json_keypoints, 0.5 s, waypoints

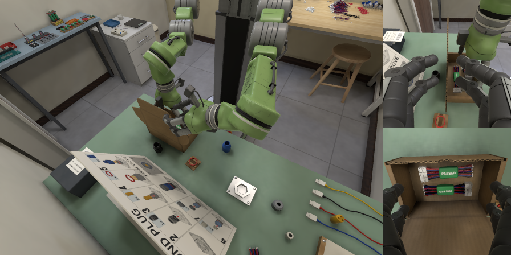R 610 45 97, 6 1 -100, 1 100 1, 124, tips 18 -70 146, 18 70 147, -18 70 147, -18 -70 147. L 679 138 231, 0 -86 -50, -100 1 -1, 26, tips 18 21 147, 18 -21 147, -18 -21 146, -18 21 147. Base. Camera 919 396 626, -46 -39 -80, -55 83 -8
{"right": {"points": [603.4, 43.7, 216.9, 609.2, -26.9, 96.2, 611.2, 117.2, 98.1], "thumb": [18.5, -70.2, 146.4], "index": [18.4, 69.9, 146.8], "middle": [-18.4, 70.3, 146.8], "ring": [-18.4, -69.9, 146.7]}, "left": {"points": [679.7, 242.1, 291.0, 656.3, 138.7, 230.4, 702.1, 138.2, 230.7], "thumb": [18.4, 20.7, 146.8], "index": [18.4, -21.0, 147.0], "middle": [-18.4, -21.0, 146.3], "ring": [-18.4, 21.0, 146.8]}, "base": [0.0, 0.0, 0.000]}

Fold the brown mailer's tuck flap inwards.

{"right": {"points": [601.3, 3.9, 256.7, 578.7, -27.8, 131.1, 606.9, 74.8, 146.1], "thumb": [18.4, -54.3, 146.4], "index": [18.4, 47.4, 146.9], "middle": [-18.4, 47.7, 146.8], "ring": [-18.4, -46.4, 146.7]}, "left": {"points": [679.5, 241.9, 291.1, 656.0, 138.5, 230.5, 702.0, 138.0, 230.8], "index": [18.4, -21.2, 147.0], "middle": [-18.4, -21.1, 146.3], "ring": [-18.4, 21.4, 147.3]}, "base": [0.1, -0.1, 0.000]}
